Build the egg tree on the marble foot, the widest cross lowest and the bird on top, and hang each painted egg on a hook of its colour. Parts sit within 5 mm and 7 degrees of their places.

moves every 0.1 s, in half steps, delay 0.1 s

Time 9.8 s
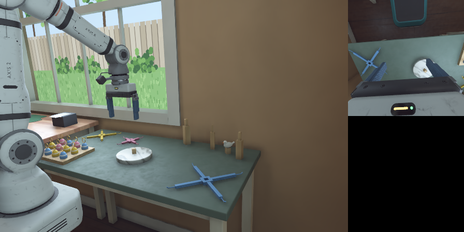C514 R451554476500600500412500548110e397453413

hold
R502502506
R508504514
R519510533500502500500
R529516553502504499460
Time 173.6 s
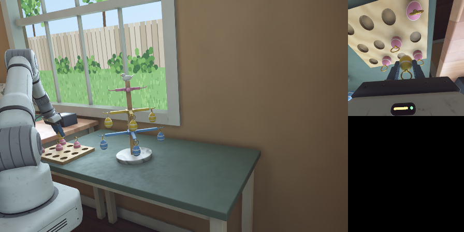C514 R342596573520595524423500564034e359497482

R617446510498574501500
R619450506498574501500
R620456501500574500500
R623460498500572500500
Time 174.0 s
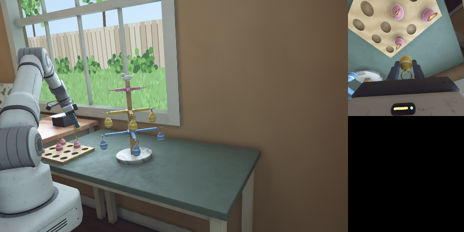C514 R367585576528596510467500594034e370496485

R622458497500572500500
R621458495500574500500
R620460494499574498500
R621462492498574497500
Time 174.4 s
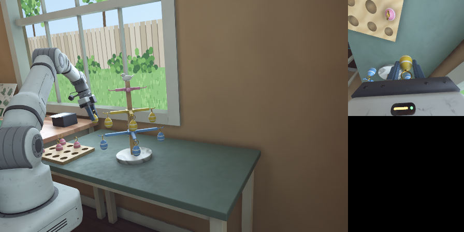C514 R392576575529596495520500598034e382497488

R622466490498576497500
R620466488498576497500
R611470485498570497500
R599476486498562497500
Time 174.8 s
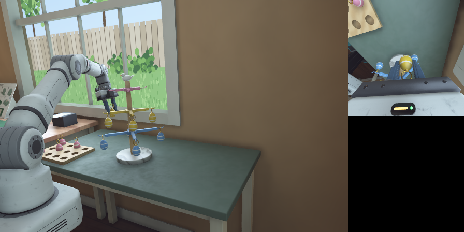C514 R417569573523595479568500573034e396505493

R581482485498550497500
R564488485498538497500
R542494486499524498500
R525498487499512498500
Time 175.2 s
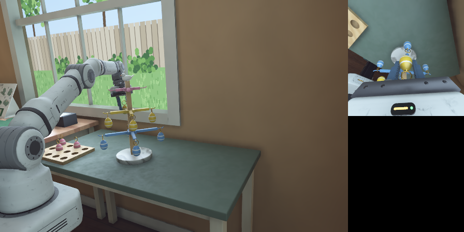C514 R433566571516594471589500547034e407514496

R511500492
hold
R500500500500500500500
hold
hold
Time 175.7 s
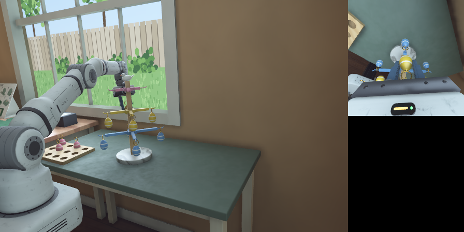C514 R436566569515594470590500544034e409514496

R502502493
R505504486498500501500
R507504480
R508506477
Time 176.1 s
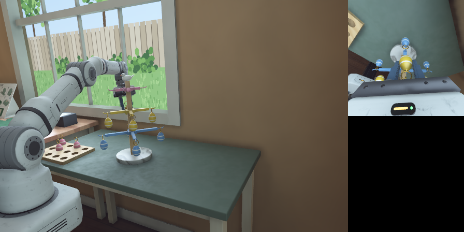C514 R436566567515594469590500544034e409512495

R507508472
R507510472
R507512475
R506512478
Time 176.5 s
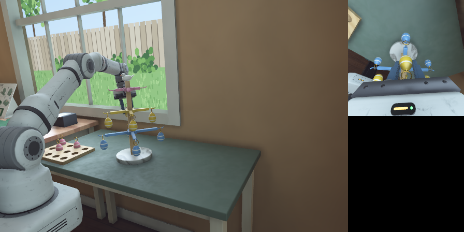C514 R438569562515594469590500544034e410504491

R505512479
R504510485501502502518
R501506492
R500502497500500500500
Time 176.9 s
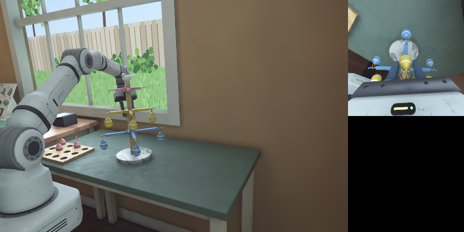C514 R439571559514594469590501543041e410499488

hold
hold
hold
R498488504
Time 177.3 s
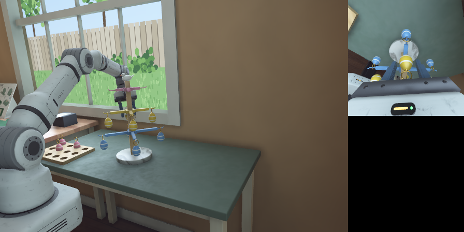C514 R439571558514594469590501543052e410499488

R496474508502500499500
R495456514
R490444517
R483444520500492500500
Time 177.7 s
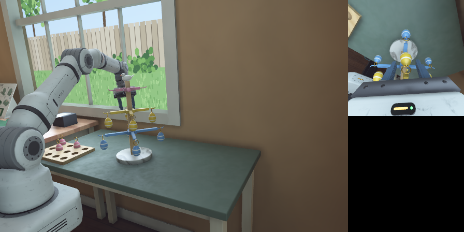C514 R438565560514594470590500543052e410499488

R472450523500482500500
R453460524500466500500
R436472525500454500500
R417494519499444498500
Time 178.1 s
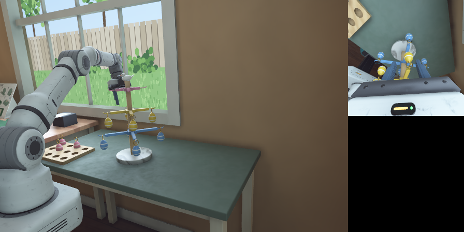C514 R431555565519594473581500558052e406501489

R406516515496440495500
R397540509495436494500
R395556506495436494500
R396564500498436494500
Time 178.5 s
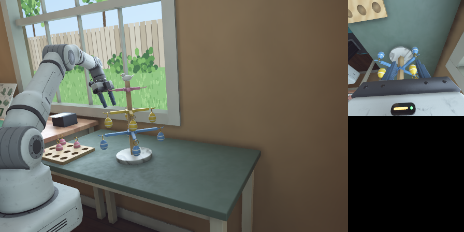C514 R411560568533593482548500588052e393495487

R396568497498434494500
R395570496498432494500
R395570496501430494500
R395570493501432494500
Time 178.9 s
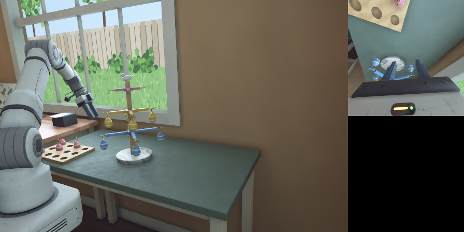C514 R389575567542591499502500600052e380490482

R396568490502434496500
R400564489500438497500
R408558491500444497500
R424548492503454498500
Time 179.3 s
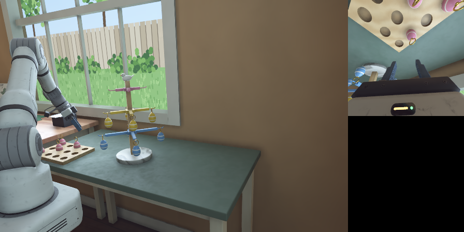C514 R368589565541589520456500590052e369488478

R438540494502464499500
R458524494502476499500
R475516496500486500500
R489506498
